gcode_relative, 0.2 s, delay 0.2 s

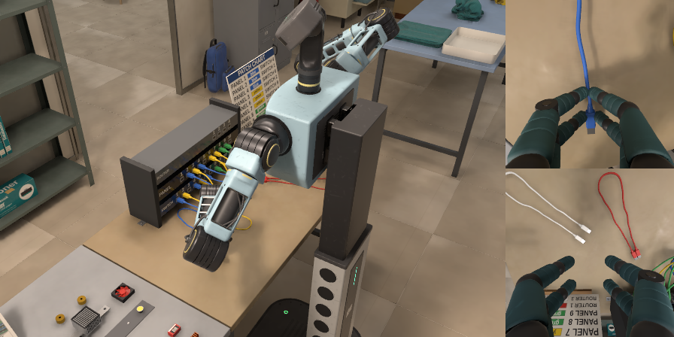R 275 -419 228, 0 0 -100, 2 100 0, 39, tips 18 -27 131, 19 28 131, -19 27 131, -19 -27 131. L 253 192 38, 0 -1 -100, -44 -90 1, 0, tips 18 5 132, 19 -9 132, -19 -10 130, -19 13 131. Base. Camera -478 1128 1219, 43 -68 -59, -85 -53 0

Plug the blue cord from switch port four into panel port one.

T2 G91 G1 X8.1 Y-3.7 Z17.6 A0.4 B0.2 C21.8 S0.0
